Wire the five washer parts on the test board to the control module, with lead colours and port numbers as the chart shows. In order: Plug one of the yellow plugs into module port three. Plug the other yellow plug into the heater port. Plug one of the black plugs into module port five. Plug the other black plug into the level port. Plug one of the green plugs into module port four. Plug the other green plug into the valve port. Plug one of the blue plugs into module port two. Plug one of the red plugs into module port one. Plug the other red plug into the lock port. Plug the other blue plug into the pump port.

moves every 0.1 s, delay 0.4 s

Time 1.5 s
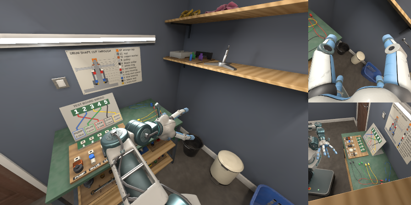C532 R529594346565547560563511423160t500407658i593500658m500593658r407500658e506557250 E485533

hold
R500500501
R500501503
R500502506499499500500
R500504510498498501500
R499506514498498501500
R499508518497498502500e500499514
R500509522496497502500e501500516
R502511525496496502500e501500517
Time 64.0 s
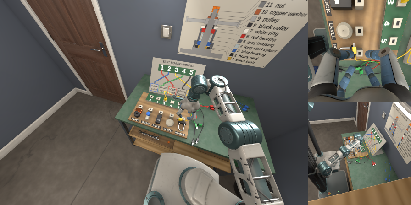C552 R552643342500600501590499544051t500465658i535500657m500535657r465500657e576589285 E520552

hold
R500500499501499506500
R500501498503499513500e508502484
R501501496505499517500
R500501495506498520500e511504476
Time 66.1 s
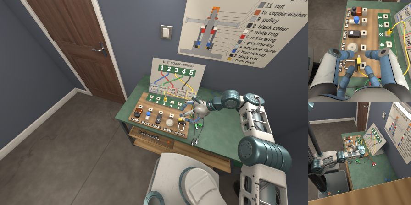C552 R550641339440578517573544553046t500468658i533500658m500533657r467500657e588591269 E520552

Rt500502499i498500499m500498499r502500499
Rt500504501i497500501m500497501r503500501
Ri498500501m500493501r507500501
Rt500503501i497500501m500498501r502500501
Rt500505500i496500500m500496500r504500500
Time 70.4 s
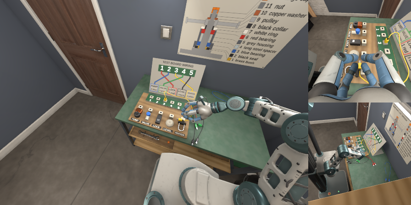C552 R549637338427565520563554556018t500482657i519500658m500519657r481500657e598557272 E520552

R498510501m500503500r497500500e500501506
R498510501e500503505
R497510500e500503505
Re500502503
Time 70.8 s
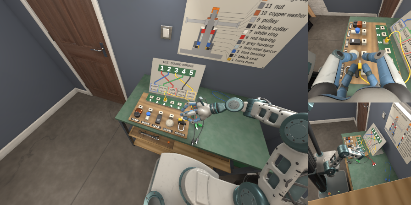C552 R548639338427565521564554555030t500475657i525500658m500524657r475500657e598557272 E520552

R499504501
R499515501
R497527501
R497526501
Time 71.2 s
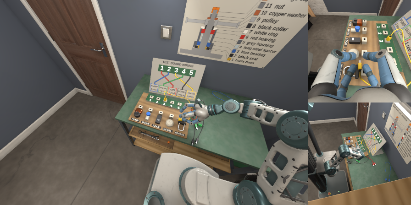C552 R547643338427565521563554555033t500474657i526500658m500526657r474500657e598558275 E520552

R499518500t500504500i495500500m500495500r505500500
R501510499
Rt500504500i495500500
R501501500t500505500i495500500m500496500r505500500
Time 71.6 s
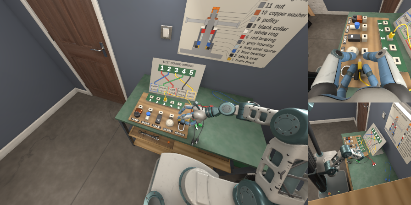C552 R546651339427565521563554555033t500474657i527500658m500526657r474500657e599560278 E520552

Rt500501499i496500498m500497498r503500498
Rt500502498i494500497m500494497r506500497
hold
R500500499
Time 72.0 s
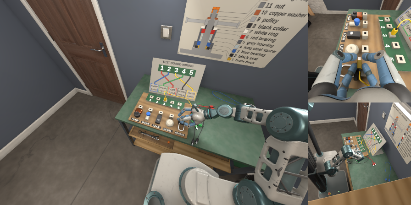C552 R547655339427565521563554555025t500478657i522500658m500522658r478500658e599563281 E520552

R500498499t500501500
R500490500
R500481500
R500475500
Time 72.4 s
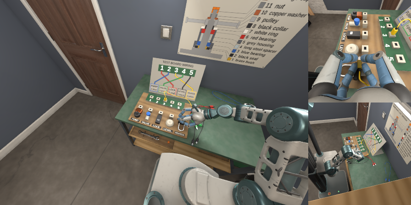C552 R547655338427565521564554555021t500480655i516500655m500520657r479500657e599563281 E520552

R500474500
R500483500
hold
hold
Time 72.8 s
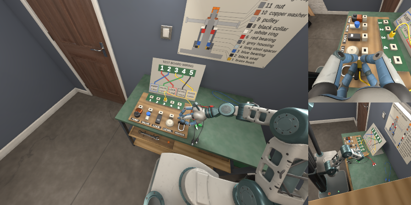C552 R547649338427565521564554555020t500481656i516500655m500520657r479500657e599561279 E520552

hold
hold
hold
hold
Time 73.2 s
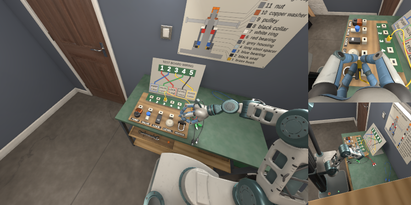C552 R547643338427565521564554555020t500481656i516500655m500520657r479500657e598557275 E520552

hold
hold
hold
hold
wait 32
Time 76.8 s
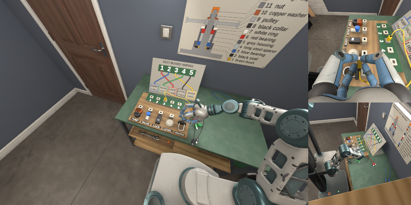C552 R547644338427565521564554555020t500481656i516500655m500520657r479500657e598557276 E520552

hold
hold
hold
hold
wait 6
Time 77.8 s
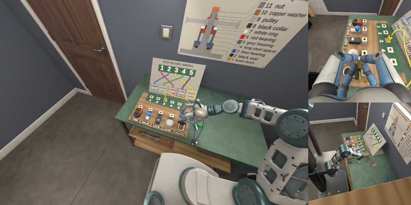C552 R547644338427565521564554555020t500481656i516500655m500520657r479500657e598557276 E520552

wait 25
R500497504499500496500
R500495507497501491500
R499495506495500485500
R499497504493500481500
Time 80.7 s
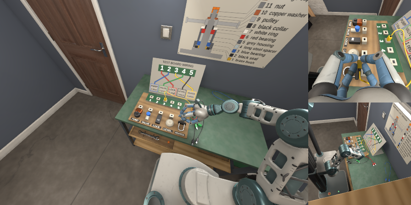C552 R547644338427565521564554555020t500481656i516500655m500520657r479500657e598557276 E520552

R498498504493501478500
R498499504492501477500
R498499503492501476500
R498500503492501476500
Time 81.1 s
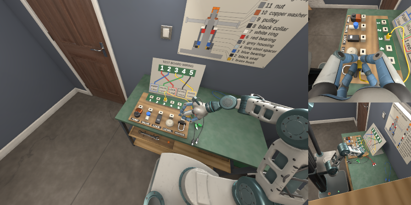C552 R547642340435574518570548553020t500481656i516500655m500520657r479500657e595554274 E520552

R497500503493501476500
R497501503493501476500
R497502502492501475500
R498502502492501475500e468510525
